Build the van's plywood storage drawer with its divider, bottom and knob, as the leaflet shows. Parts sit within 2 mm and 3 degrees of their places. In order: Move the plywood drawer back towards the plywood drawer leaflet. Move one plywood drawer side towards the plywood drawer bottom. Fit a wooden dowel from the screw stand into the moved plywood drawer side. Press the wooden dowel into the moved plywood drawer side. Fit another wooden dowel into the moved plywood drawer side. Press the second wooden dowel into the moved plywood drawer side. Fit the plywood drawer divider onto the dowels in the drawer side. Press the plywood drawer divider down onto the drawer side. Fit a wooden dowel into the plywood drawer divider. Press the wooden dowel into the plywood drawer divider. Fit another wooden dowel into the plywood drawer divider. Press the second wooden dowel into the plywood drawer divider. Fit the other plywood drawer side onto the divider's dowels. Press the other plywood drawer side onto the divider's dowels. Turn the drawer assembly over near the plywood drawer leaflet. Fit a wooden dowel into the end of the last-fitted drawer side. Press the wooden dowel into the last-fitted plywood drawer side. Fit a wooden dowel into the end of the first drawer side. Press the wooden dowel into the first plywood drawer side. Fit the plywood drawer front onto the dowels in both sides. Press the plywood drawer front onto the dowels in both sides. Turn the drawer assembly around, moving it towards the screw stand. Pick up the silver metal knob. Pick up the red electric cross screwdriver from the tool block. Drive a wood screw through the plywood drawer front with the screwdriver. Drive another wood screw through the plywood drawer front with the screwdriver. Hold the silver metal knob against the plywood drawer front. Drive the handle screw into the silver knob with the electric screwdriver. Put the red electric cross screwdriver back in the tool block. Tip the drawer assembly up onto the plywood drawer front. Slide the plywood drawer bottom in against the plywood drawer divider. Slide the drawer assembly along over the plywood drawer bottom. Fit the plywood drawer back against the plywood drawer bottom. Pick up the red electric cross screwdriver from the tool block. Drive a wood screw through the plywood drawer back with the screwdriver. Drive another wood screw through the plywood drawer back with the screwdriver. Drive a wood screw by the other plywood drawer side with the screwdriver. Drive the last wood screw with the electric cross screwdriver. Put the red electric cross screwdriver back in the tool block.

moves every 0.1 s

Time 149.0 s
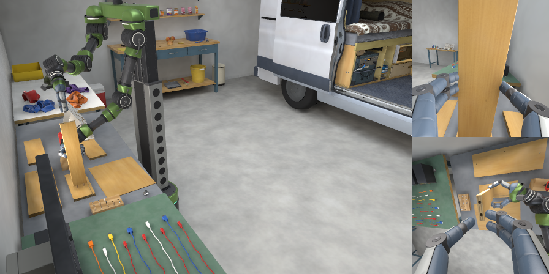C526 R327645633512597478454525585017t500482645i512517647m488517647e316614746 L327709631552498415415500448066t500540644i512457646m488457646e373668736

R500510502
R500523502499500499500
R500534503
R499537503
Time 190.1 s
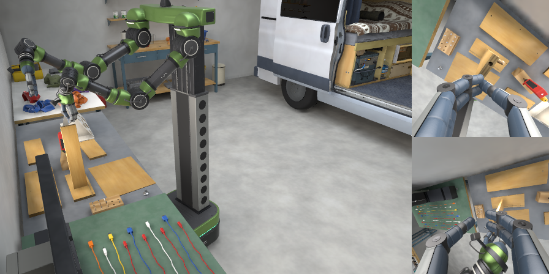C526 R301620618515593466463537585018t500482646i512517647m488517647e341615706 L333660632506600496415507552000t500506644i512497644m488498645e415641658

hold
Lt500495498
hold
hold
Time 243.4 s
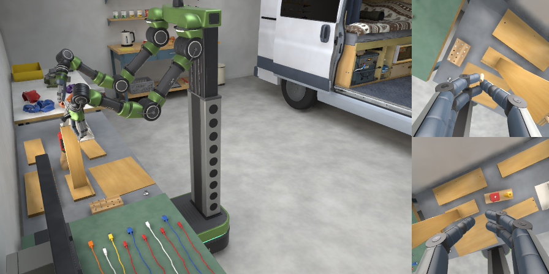C526 R301650684481597487478509597017t500482646i512517647m488516646e371645742 L349668607500600500419500559000t500508645i512491647m488497646e430648641

L457453540500524500500i500505498
L456460541500525500500
L459476540500524500500
L464491535500521500500
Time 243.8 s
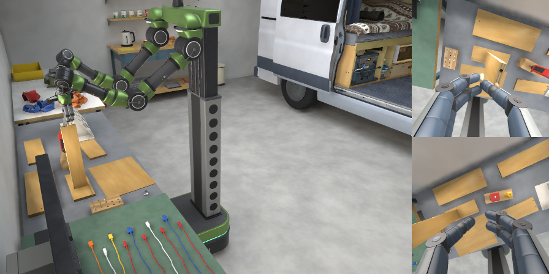C526 R301650684481597487478509597017t500482646i512517647m488516646e371645742 L334654621500600500440500580000t500508645i512491647m488496645e415634642

L476504525501514501500
L487509514501508501500
L496508505
L500504501
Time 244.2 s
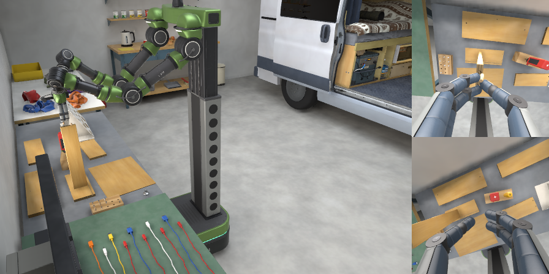C526 R301650684481597487478509597017t500482646i512517647m488516646e371646742 L327656628500600501452500587000t500508645i512491647m488496645e410630645

hold
hold
hold
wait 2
R502499500 L502500500
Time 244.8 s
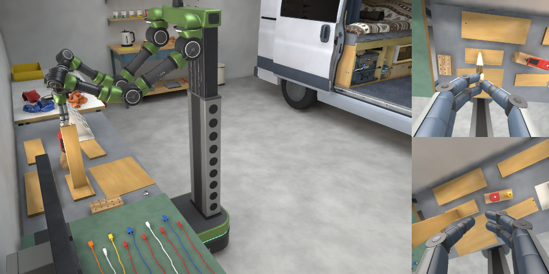C526 R301650684481597487478509597017t500482646i512517647m488516646e371645742 L327657628500600501452499588000t500508645i512491647m488496645e410630645

R502499499
hold
L502499500
hold
hold
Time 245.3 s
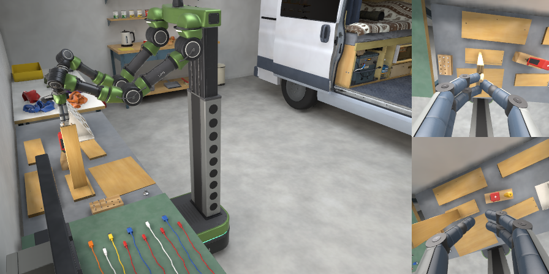C526 R301650683481597487478509597017t500482646i512517647m488516646e371645742 L327657627500600501452499587000t500508645i512491647m488496645e411630645

L502500500494500499500
L503502500490500499500
L503503501490501499500
L503504501494500499500
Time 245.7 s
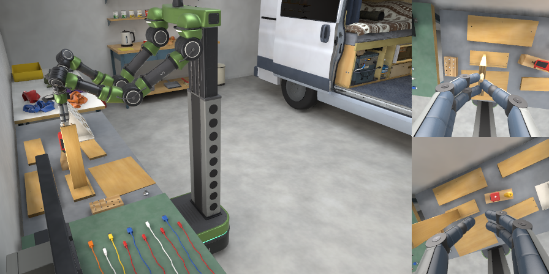C526 R301650683481597487478509597017t500482646i512517647m488516646e371645742 L327658627501600491452508587000t500508645i512491647m488496645e411632647

L502504501
L501504500499500500500
L501503500
hold
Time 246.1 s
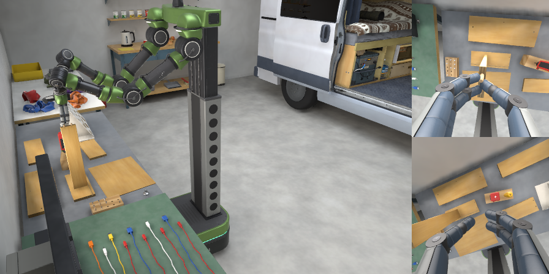C526 R301650683481597487478509597017t500482646i512517647m488516646e371645742 L327659627501599490452510587000t500508645i512491647m488496645e411632648

hold
Lt500497499i500506497m500501500
Lt500498499
Li500505498
hold
Lt500497499
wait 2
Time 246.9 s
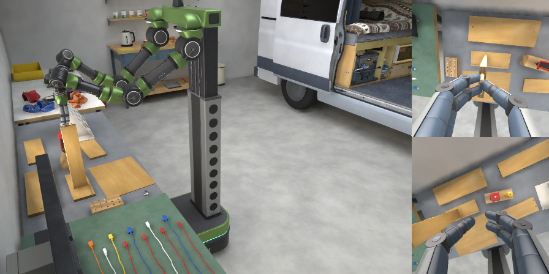C526 R301650684481597487478509597017t500482646i512517647m488516646e371645742 L327659627501599490452510587000t500508645i512492647m488497645e411632648

L502502500
L502503500
hold
L501501501t500497499i500503499
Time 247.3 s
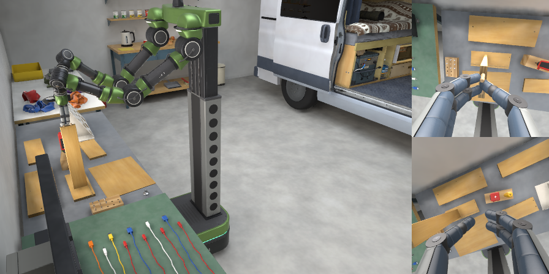C526 R301650683481597487478509597017t500482646i512517647m488516646e371645742 L328660627501599490452510587000t500507645i512493646m488497645e411633648

Li500503499
hold
hold
Lt500499499i500502499m500499500
Lt500504500i500497500m500494501
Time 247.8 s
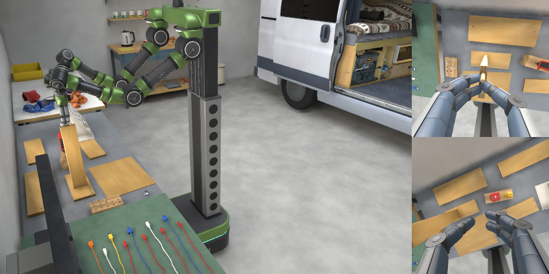C526 R301650683481597487478509597017t500482646i512517647m488516646e371645742 L328660627501599490452510587000t500507644i512492646m488496646e411633648

Lt500510501i500492500m500489501
Lt500511501i500491500m500488501
L501499500t500509501
Lt500504500
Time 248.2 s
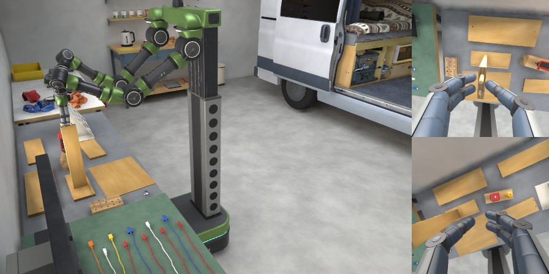C526 R301650684481597487478509597017t500482646i512517647m488516646e371645742 L327660627501599490452510587017t500518645i512484646m488484647e411633648

Lt500501500
hold
L502495499
L502489498501500500500
L502485493504500501500
